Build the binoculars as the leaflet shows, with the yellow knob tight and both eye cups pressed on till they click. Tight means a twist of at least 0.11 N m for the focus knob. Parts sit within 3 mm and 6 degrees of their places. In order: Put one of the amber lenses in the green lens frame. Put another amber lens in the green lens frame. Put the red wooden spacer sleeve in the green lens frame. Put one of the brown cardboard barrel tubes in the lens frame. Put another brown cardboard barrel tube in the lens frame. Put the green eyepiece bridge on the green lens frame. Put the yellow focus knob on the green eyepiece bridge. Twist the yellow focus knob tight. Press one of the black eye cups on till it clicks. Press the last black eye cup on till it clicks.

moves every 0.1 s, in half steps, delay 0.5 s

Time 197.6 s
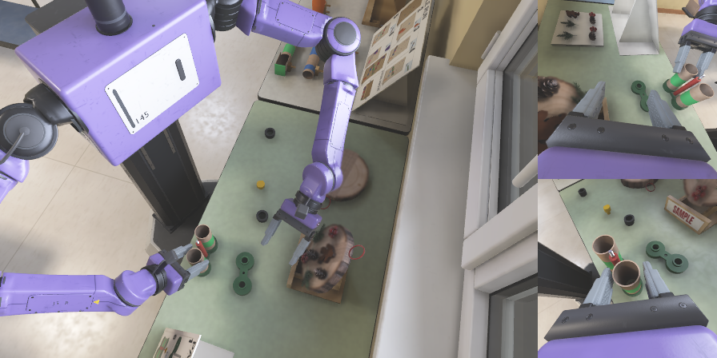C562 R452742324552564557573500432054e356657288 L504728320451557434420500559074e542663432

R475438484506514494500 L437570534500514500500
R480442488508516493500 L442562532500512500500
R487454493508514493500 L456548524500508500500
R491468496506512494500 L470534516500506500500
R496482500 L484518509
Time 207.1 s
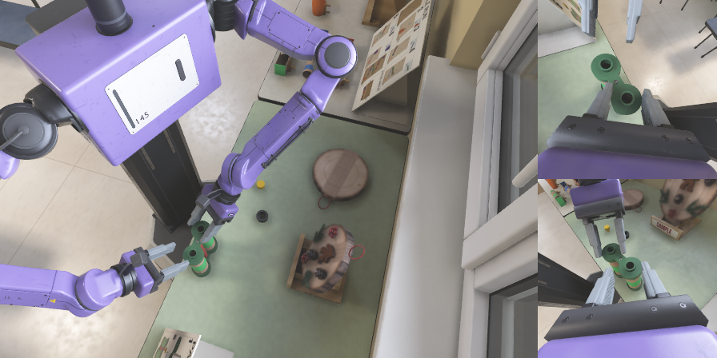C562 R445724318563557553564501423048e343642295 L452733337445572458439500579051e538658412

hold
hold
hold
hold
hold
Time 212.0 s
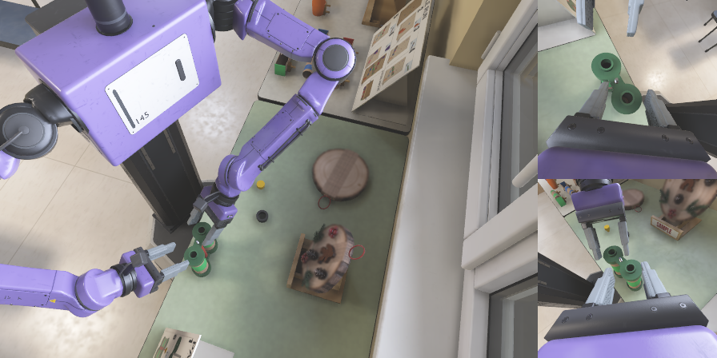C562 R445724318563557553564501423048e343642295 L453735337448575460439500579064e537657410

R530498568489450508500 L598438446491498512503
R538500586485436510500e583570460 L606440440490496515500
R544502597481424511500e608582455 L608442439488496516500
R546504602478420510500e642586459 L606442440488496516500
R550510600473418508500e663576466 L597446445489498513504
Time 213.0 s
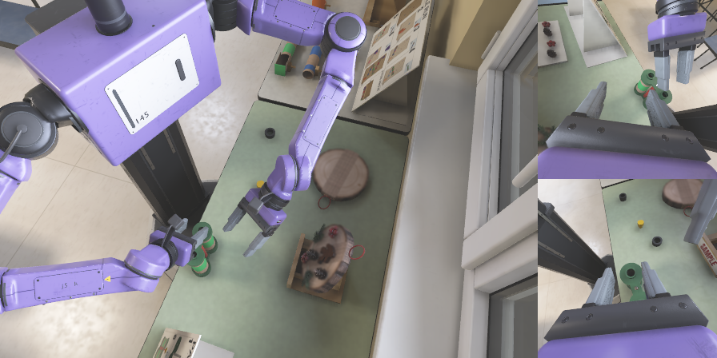C562 R454724339525568569594500466048e363658285 L483713321440564451437500577070e543653423

R568552579457432480500
R571552580460432476500
R571552580462434473500
R573550579465434469500e621490609
R567546573471440468500
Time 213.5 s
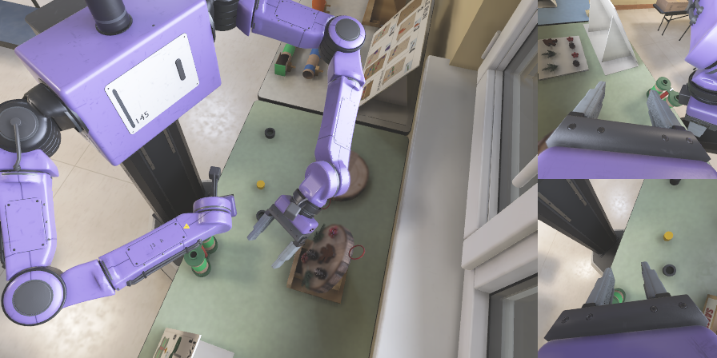C562 R467732360486587548596500529048e413667287 L497705313437557447436500577074e543655423

R560538565478448471500
R547528552485460476500
R532520537490472482500
R520512523496482489500
hold
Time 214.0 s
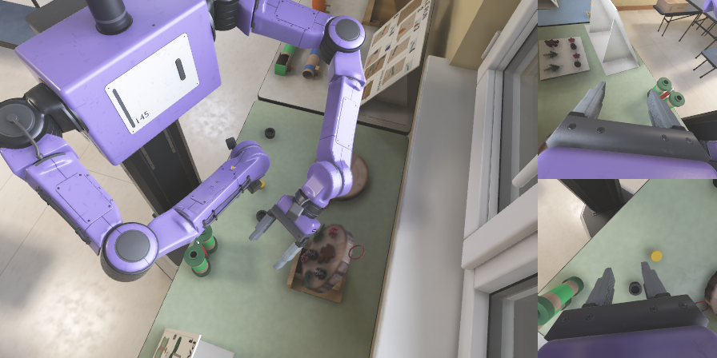C562 R481743375485598515572500569048e440665303 L497705313437557447436500576074e543655423

hold
hold
hold
hold
hold
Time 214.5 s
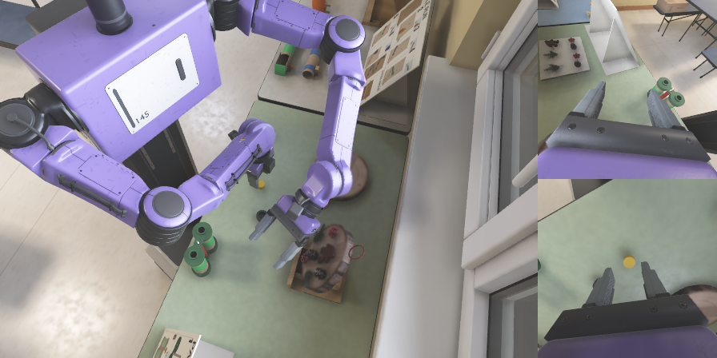C562 R492749386499600500549500587048e451664319 L497705313437557447436500576074e543655423

hold
R500510500
R500520500
R498536501
R499546498
R497550499
R500546500499500498500
R498536501
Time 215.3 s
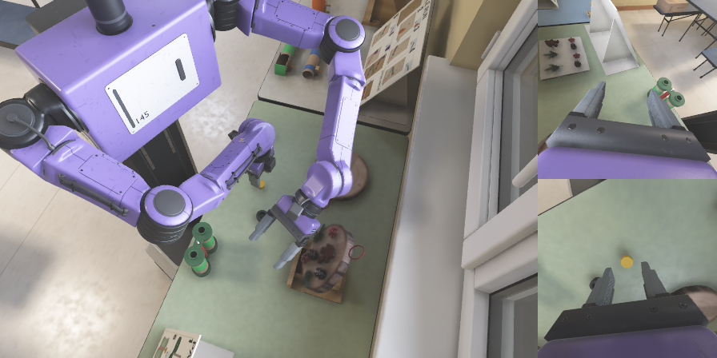C562 R492750386500600500548500588048e451665319 L497705313438557447436500576074e543655423

R500524500
hold
hold
hold
R500500500
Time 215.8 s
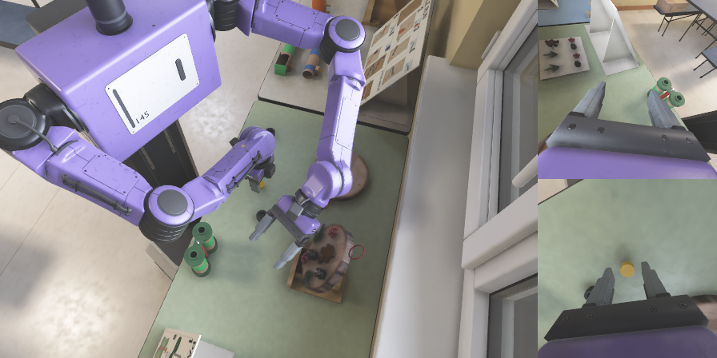C562 R492759386500600500548500588048e450669321 L497705313438557447436500576074e543655423

hold
hold
R500500500500500500472
hold
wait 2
R500496500
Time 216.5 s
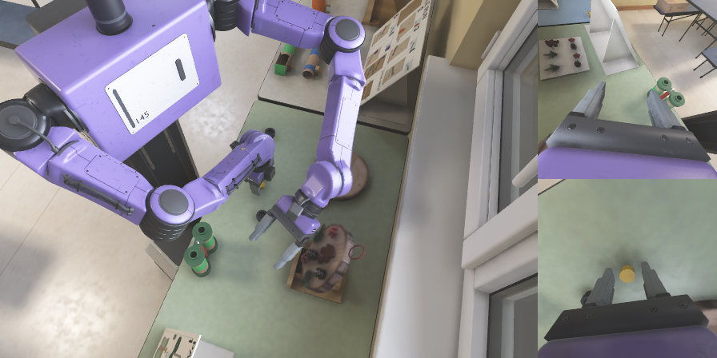C562 R492762386500600500548500588048e450671322 L497705313438557447436500576074e543655423

R500490500500500500495
R498480496
R493470490
R486456478e492480464
R478444464e487468448
R469438446e479458432 L496504502
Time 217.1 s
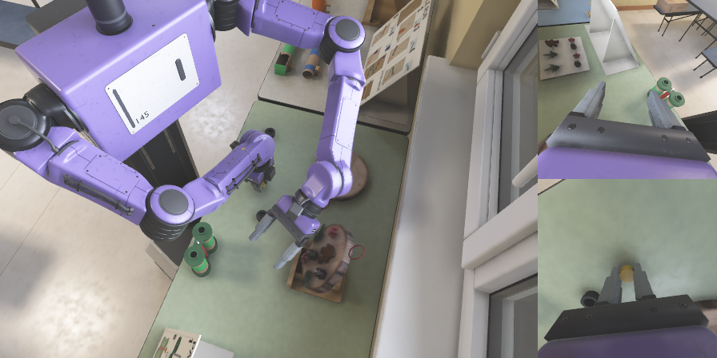C562 R492762386500600500548500588024e450670322 L497705313438557447436500576074e543655423

R459434429e469452421 L492510507498500501500
R452432417 L485520515497502504500
R449432410 L477534524496502505500
R446434404 L466550534496504505500
R444434405499498503500 L458564544495504507500
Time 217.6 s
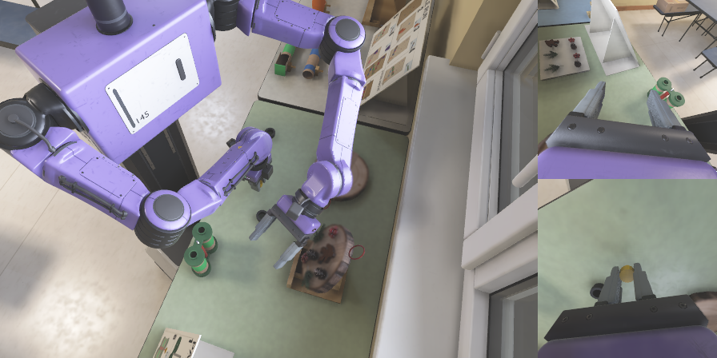C562 R490754383501600500548500588024e449667317 L497705313437557447436500576074e543655423

R441436404 L451574552493504508500
R439440404e406444428 L445582557492504511500
R434448404498498501500e397448436 L444586560493502508500
R431456406498496501500e386452441 L441586559493502508500
R429468411498494501500e385460451 L442586557495502507500
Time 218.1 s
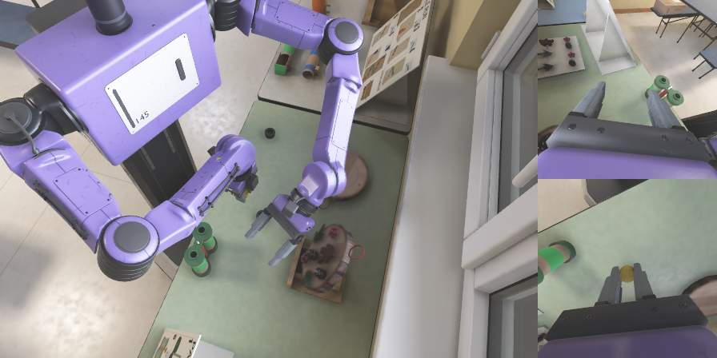C562 R478738363501600500548499588024e435652294 L493712318435555447437500577074e542661428

R431480419499492503500 L439586556497502506500
R440492432 L441586555497502506500
R453500448499494503500 L443584554
R467506465 L447578549497500504500
R481508481 L454566541
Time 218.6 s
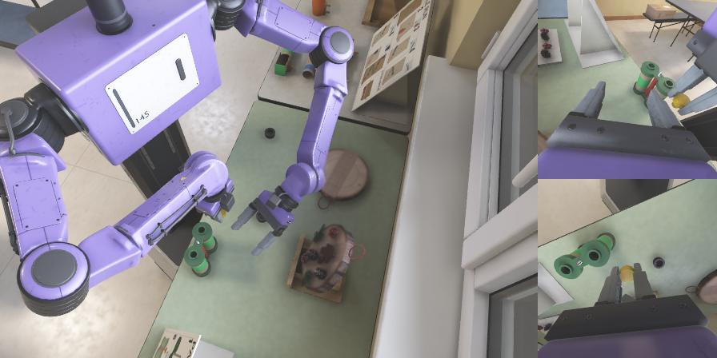C562 R464726343501600500546500589024e412641281 L481730330431547446438500579074e538674436

R490508490 L464552533499500503500
L474536523498500501500
L485524515
hold
hold
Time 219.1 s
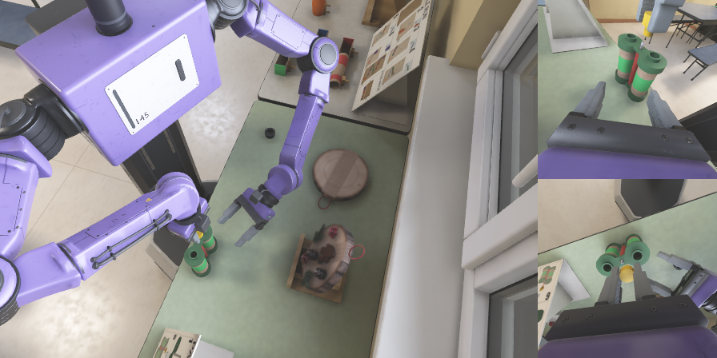C562 R453725331500600500542500591024e397638277 L469748342428543445439500579074e530686443

hold
hold
hold
hold
hold
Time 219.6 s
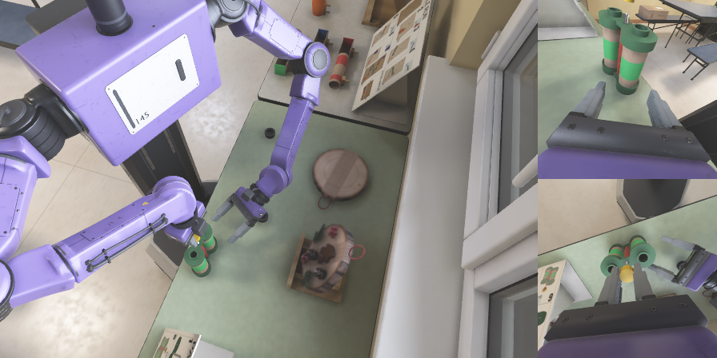C562 R452726330500600500542500591024e396638277 L464754346428542445439500579074e527689445

R500502500 L494502497
R500504500 L485506490
R500510500 L473512480
R500514500 L464518472500502500500
R500520500502500499500 L460520469
R500522500 L458520468
R500520500 L462518473
R500514500 L469516476
L479510482
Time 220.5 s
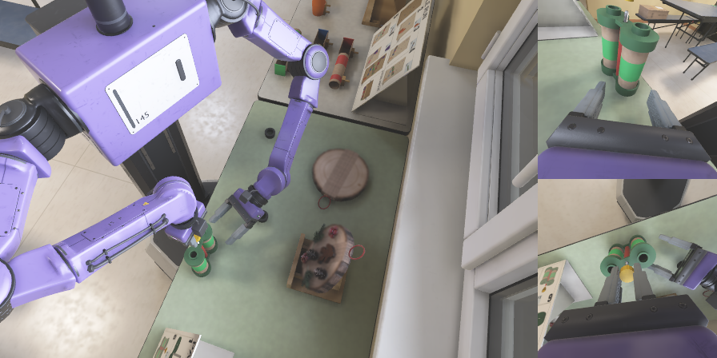C562 R453727330500600500542500591024e397639277 L461756344428542445439500579074e526691441

L487508489
R500500500 L493504495
hold
hold
hold
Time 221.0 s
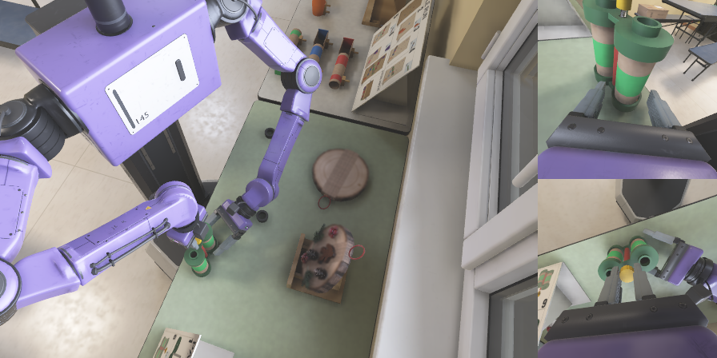C562 R453731330500600500542500591024e397641277 L453760338428542446440500580074e521695434

L500500500500500500470
hold
hold
hold
hold
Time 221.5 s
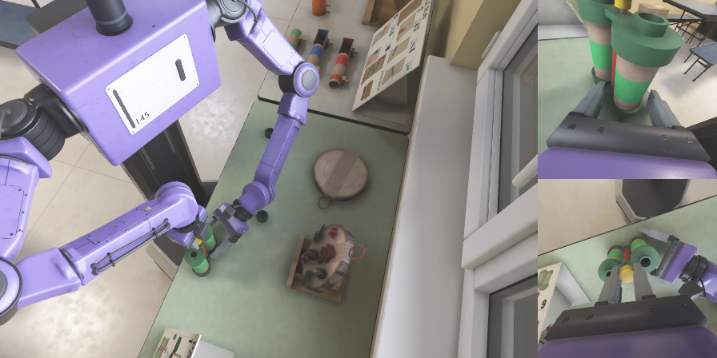C562 R453731330500600500542500591024e397641277 L452761337428542445440500580074e520695433

hold
R500500500500522500500 L500500500501500502490
R500500500500548500500e491518500
R500500500500584500500
R500500500500612500500
R500500500500628500500e478538501
R500500500502634499500
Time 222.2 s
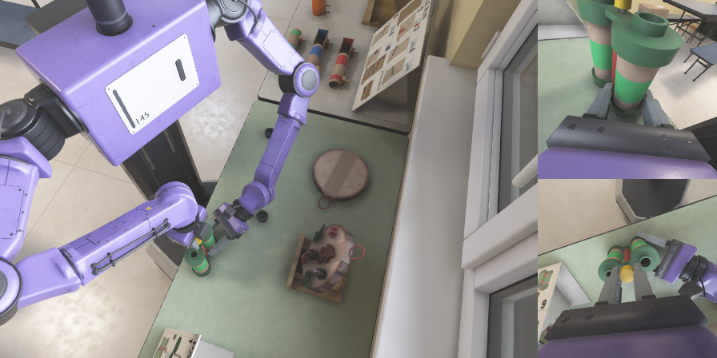C562 R453731330500600500542500591024e397641277 L452761337428542445440500580051e520695433

R500500500502634499500
R498500501502636499500
R500500500500636500500e480536504
R500500500500636500500 L500500500500500500500
R500500500500634500500
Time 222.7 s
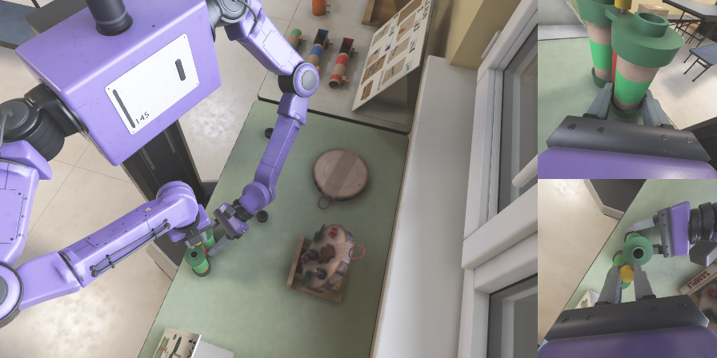C562 R453731330500600500592500540024e395646277 L452761337427542446440500580051e520695433

R500500500501634497500e480534509
R500500500499634498500
R500500500500636500500
R500500500502636499500e482534512
R500500500502636499500
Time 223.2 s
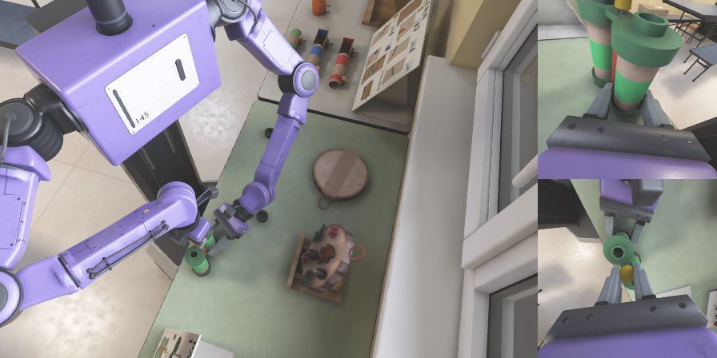C562 R453731330500600500582500443024e390654278 L452761337428542445440500580051e520695433

R500500500499636498500
R500500500500636500500e487534514
R500500500500634500500
R500500500502634499500
R500500500502634499500
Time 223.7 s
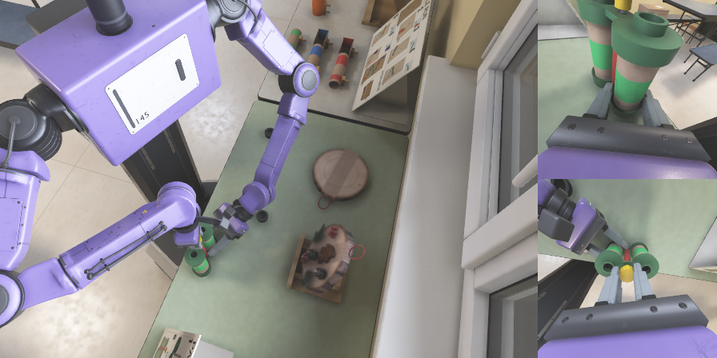C562 R453731330500600500484500401024e386662281 L452761336428542445440500580051e520695433

R500500500502636499500e485534519
R501500502500636500500
R501500502500636500500
R500500500502636499500
R500498500502636499500e484538525
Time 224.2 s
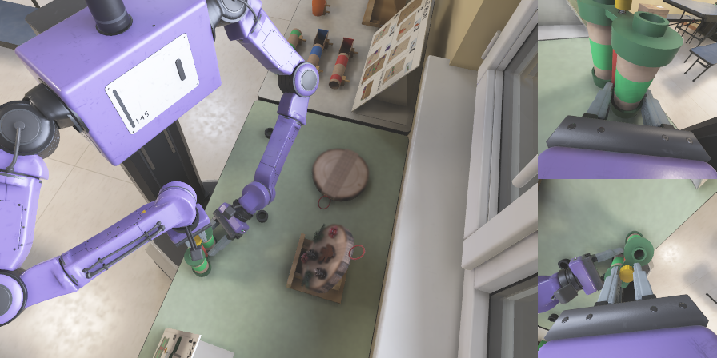C562 R452731330500600500408500462024e383669283 L452761336428542445440500580051e520695433

R500498500502636499500
R500500500500632500500
R500500500500612500500
R500500500500586500500
R501498502500552500500
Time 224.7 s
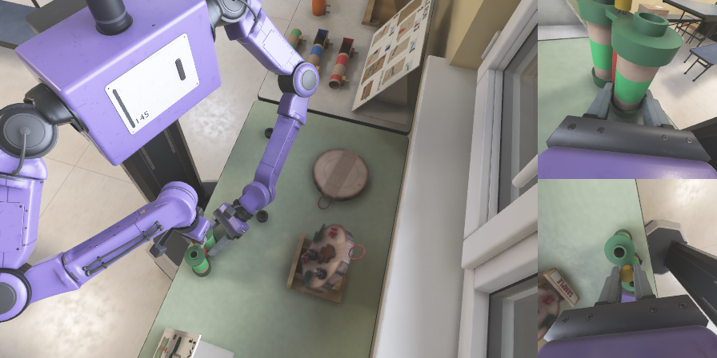C562 R452731330500600500419500559024e380676288 L452761336428542445440500580051e520695433

hold
hold
R500498500
hold
hold
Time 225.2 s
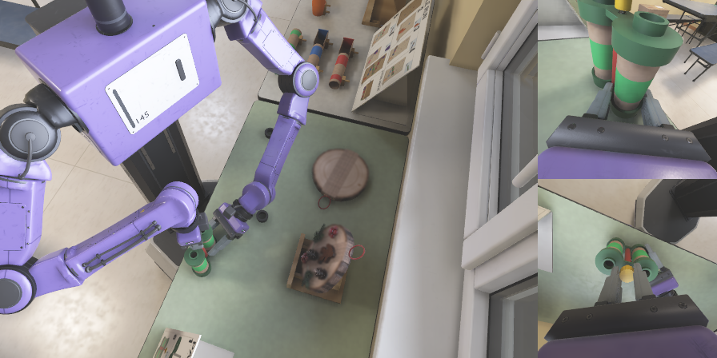C562 R452731330500600500484500599024e378682292 L452761337428542445440500580051e520695433

R500498500500502500512
L500500500
hold
hold
R500502500500486500500
R500502500500460500500
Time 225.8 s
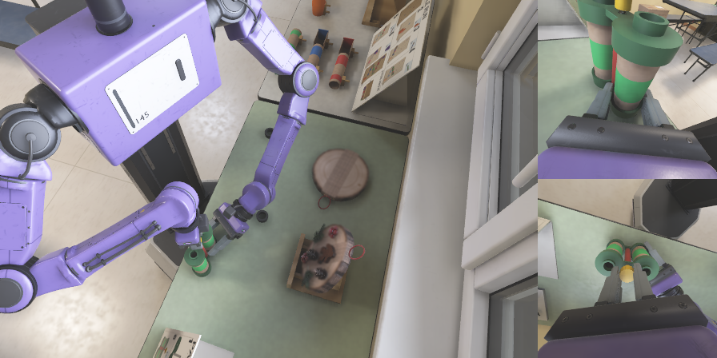C562 R452731330500600500487500599033e378682292 L452761337428542445440500580051e520695434

R500500500500428500500
R500500500500398500500e508474482
R500498500500378500500
R500500500500366500500
R500500500499364498500
R500500500500364500500e512468480
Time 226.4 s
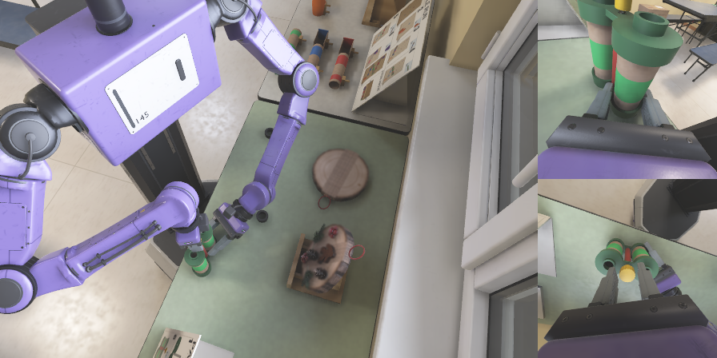C562 R453731330500600500475500597036e378681291 L452761337428542445440500580051e520695433

R500498500500364500500
R500500500500364500500
R500500500500364500500
R500500500500364500500e513470486
R500498500500364500500
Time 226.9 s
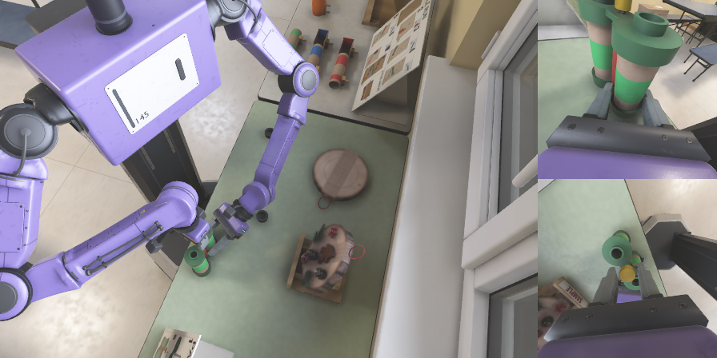C562 R453731330500600500407500537036e381673286 L452761337428542445440500580051e520695433

R500500500500364500500
R498500501500364500500
R500500500500364500500e512470489
R500498500500364500500
R500498500500364500500
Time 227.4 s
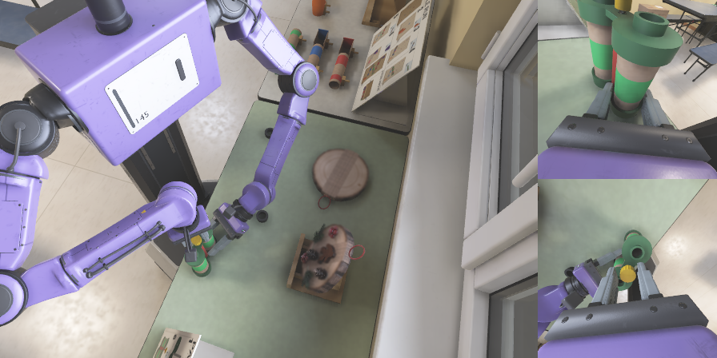C562 R453731330500600500420500440036e384666282 L452761337428542445440500580051e520695433

R500500500500364500500
R500500500500364500500e514472492
R500500500500364500500
R500500500500364500500
R500498500500362500500
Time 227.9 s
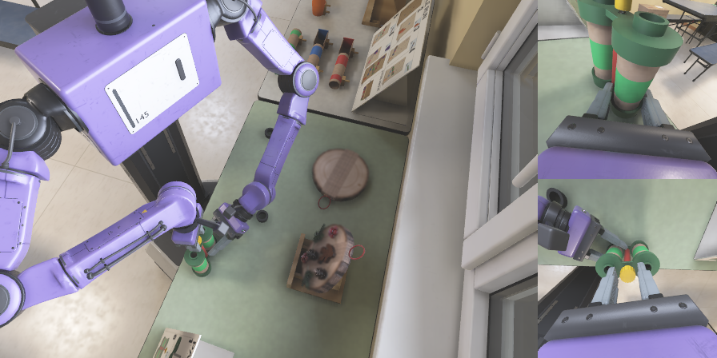C562 R453731330500600500511500401036e387659280 L452761337428542445440500580051e520695433

R500500500500364500500e518466495
R500500500500364500500
R500500500500364500500
R500498500500374500500e520466498
R500498500498394501500
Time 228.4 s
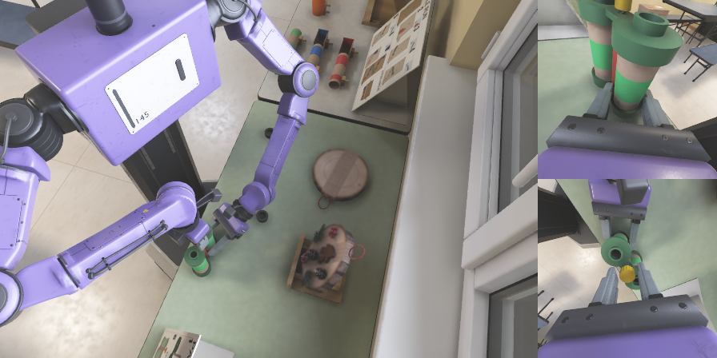C562 R453731330500600500591500458036e391652278 L452761337428542445440500580051e520695433

R500500500498424501500
R500500500500458500500
R501502502
hold
hold
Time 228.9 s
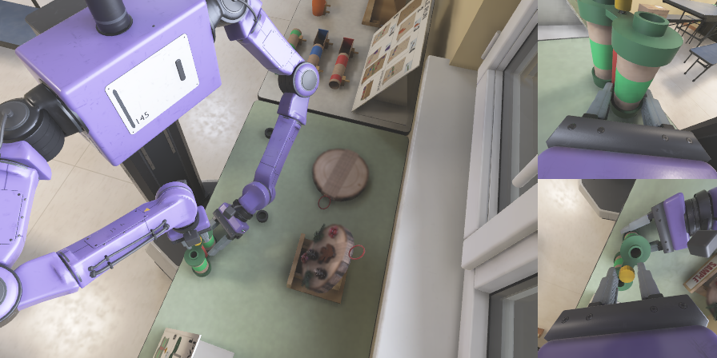C562 R453731330501600500584499553036e395645277 L452761337428542445440500580051e520696433

hold
R500500500500500500485
hold
hold
hold
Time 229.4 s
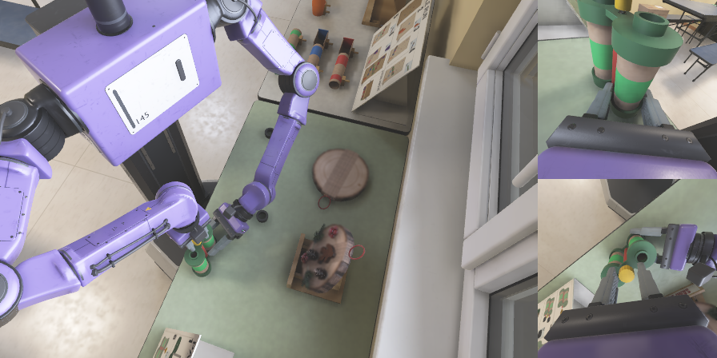C562 R453732330501600500568499573036e396643277 L452761337428542445440500580051e520696433

R500498500500514500495
R500498500500534500500e491514500
R500500500500566500500
R500500500500598500500
R498500501500622500500
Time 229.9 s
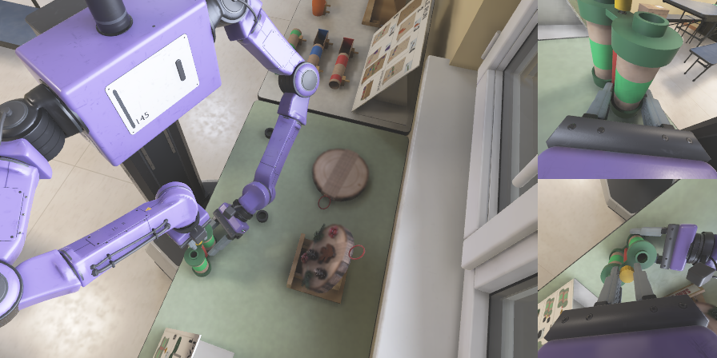C562 R453732330501600500568499573025e396643277 L452761337428542445440500580051e520695433

R500498500500632500500e479536503
R500498500502636499500
R500500500502636499500
R500500500502636499500
R500500500500636500500e481536506
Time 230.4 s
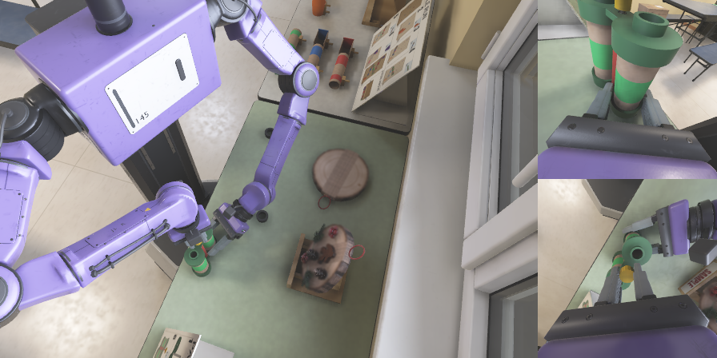C562 R453732330500600500596500529025e394647278 L452761337428542446440500580051e520695433

R500498500500636500500
R498498501502636499500
R498498501502636499500
R501498502502636499500e482532510
R501498502500636500500
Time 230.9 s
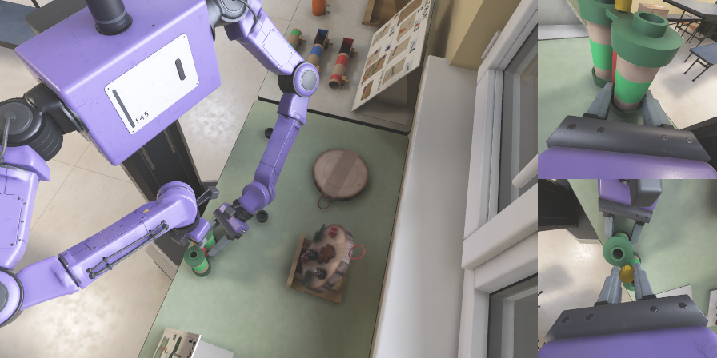C562 R453732330500600500575500433025e390655279 L452761336428542446440500580051e520695433

R501500502500636500500
R500500500500636500500e483536514
R500500500502636499500
R500498500502636499500
R500498500502636499500
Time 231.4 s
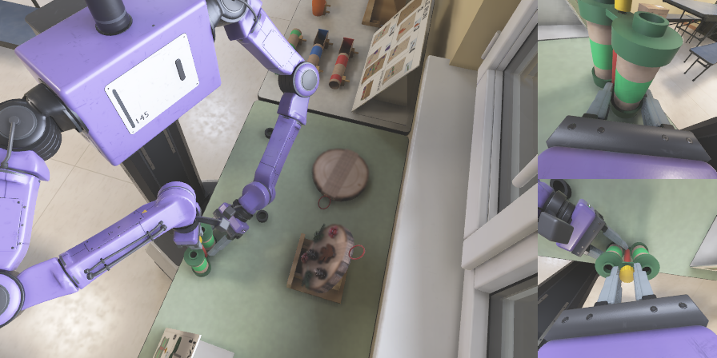C562 R453732330500600500481500402025e386662281 L452761337428542446440500580051e520695433

R501498502502636499500e484534518
R501498502502636499500
R501498502502636499500
R500498500500636500500
R500498500500636500500e486538524
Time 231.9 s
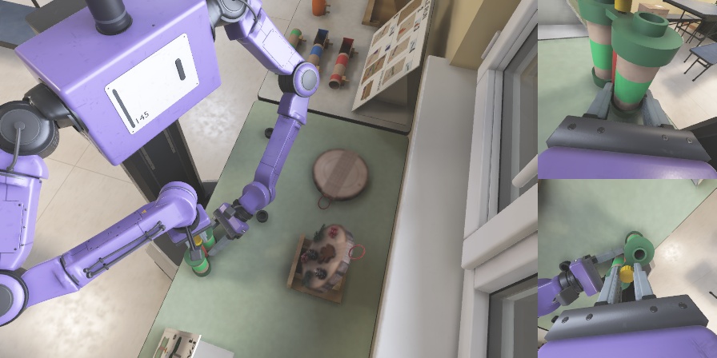C562 R453732330500600500406500465025e383669284 L452761336428542446440500580051e520695433

R500500500500636500500
R500500500502622499500
R500498500502600499500
R500498500500570500500
R501498502500538500500
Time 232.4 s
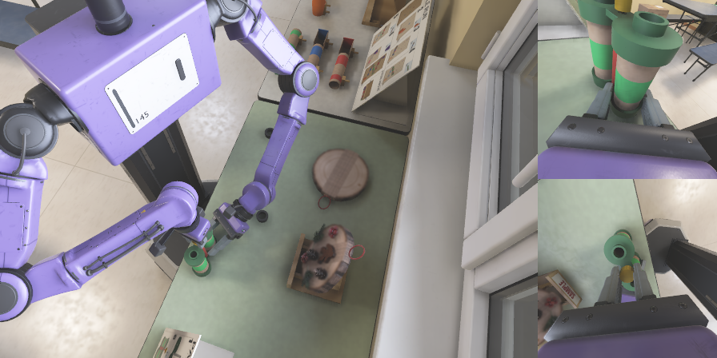C562 R453732330500600500422500562025e380677288 L452760336428542445440500580051e520695434

hold
hold
hold
hold
hold
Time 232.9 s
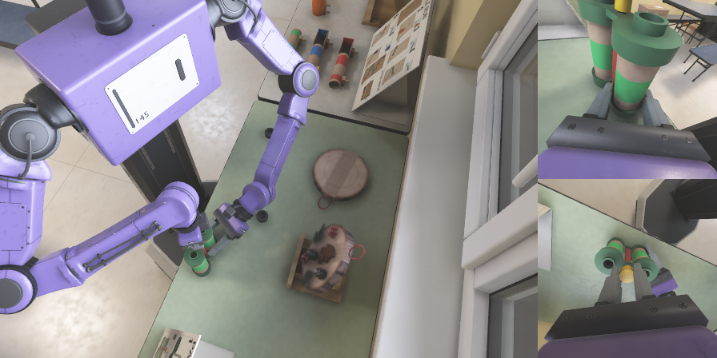C562 R453732330500600500479500598025e378682292 L452760336428542445440500580051e520695433

hold
hold
R498496501
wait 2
R501498502
hold
R501498502500500500512
hold
R500498500
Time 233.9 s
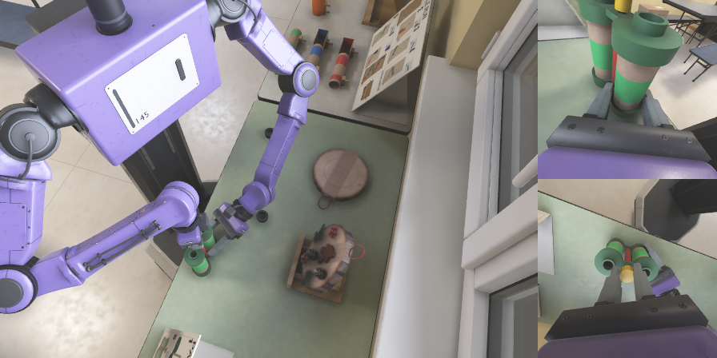C562 R453732330500600500481500598025e378682292 L452760337428542445440500580051e520695434

hold
R499500498500488500500
R500500500500466500500
R500500500500434500500
R500500500500402500500
R500500500500380500500
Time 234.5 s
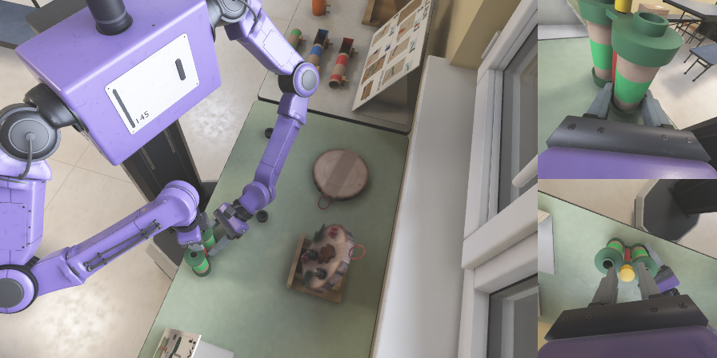C562 R453731330500600500480500598037e378682292 L452761337428542445440500580051e520695433

R500500500500368500500e511468478
R500498500500366500500
R500498500500366500500
R500498500500366500500
R500500500500364500500e512470484
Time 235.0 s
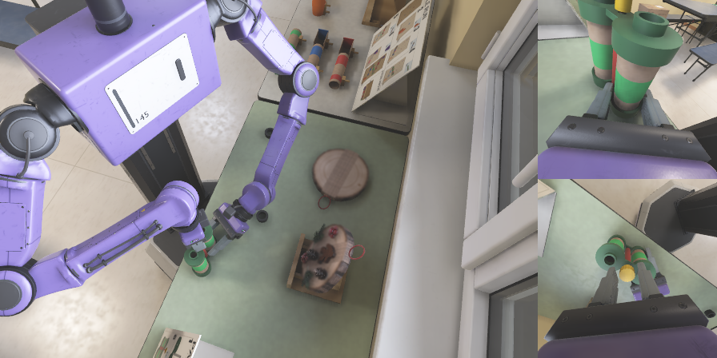C562 R453731330500600500442500581037e380678289 L452761337428542445440500580051e520695433

R500500500500364500500
R500500500500364500500
R500500500500366500500
R500500500500366500500
R500500500500366500500e512470489
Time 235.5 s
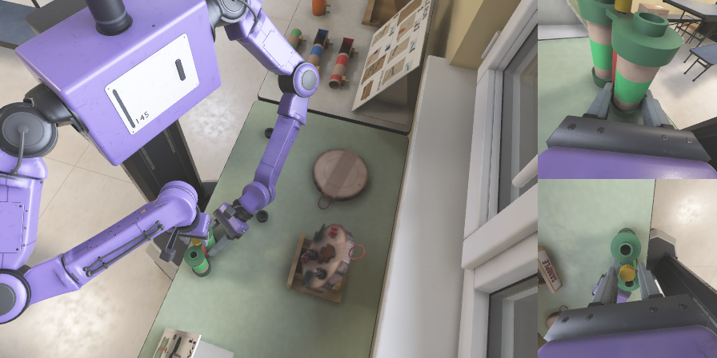C562 R453731330500600500400500494037e383670284 L452761337428542445440500580051e520695433

R500498500500364500500
R498498501500364500500
R500500500500364500500
R500500500500366500500e514472492
R500500500500366500500
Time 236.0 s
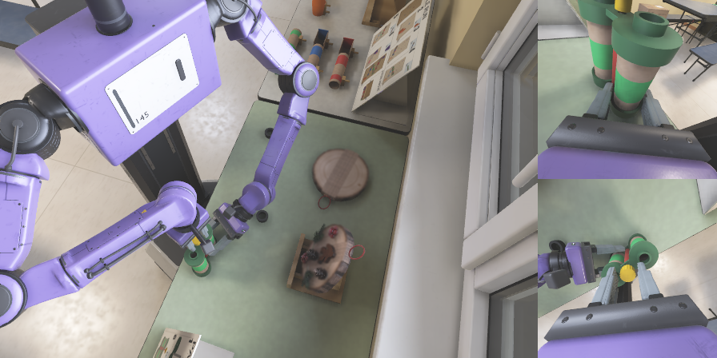C562 R453731330500600500453500412037e386663281 L452761337428542445440500580051e520695433

R500500500500364500500
R501500502500364500500
R500498500500364500500e519470497
R500498500500366500500
R498498501500366500500
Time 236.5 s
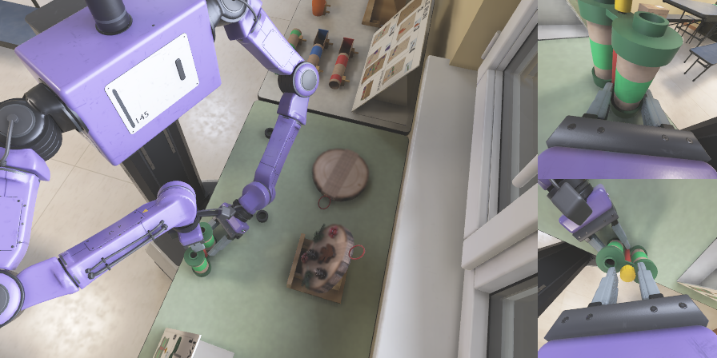C562 R453731330500600500551500414037e389656279 L452761337428542445440500580051e520695433

R500500500500364500500
R500500500500376500500e521470500
R500500500500398500500
R500500500500432500500
R500500500500464500500
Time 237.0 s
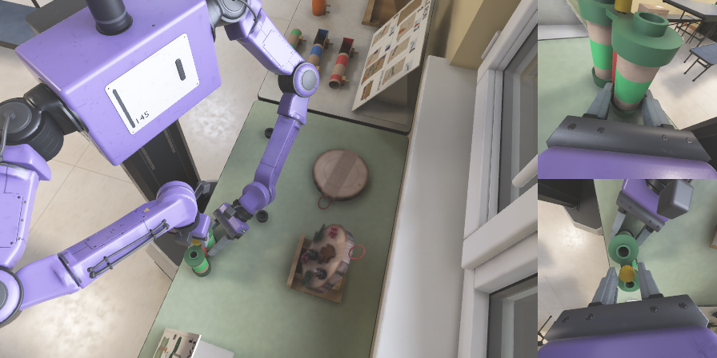C562 R453731330500600500599500489037e392651278 L452761337428542445440500580051e520695433

hold
R500500500
hold
R498500501500500500484
hold
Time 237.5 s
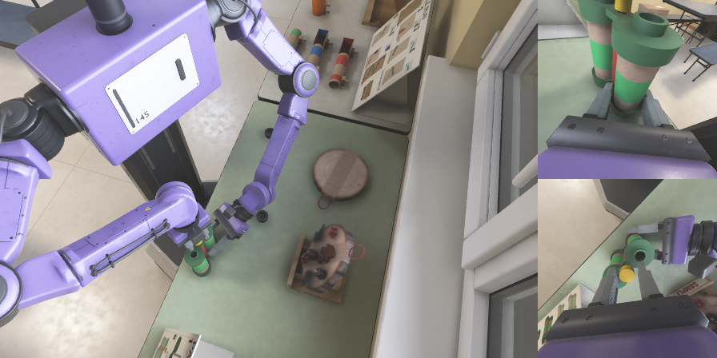C562 R453731330500600500572499569037e396644277 L452761337428542445440500580051e520695433

hold
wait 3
R500500500500504500500
R500500500500522500495
R500500500500548500500
R500500500500582500500
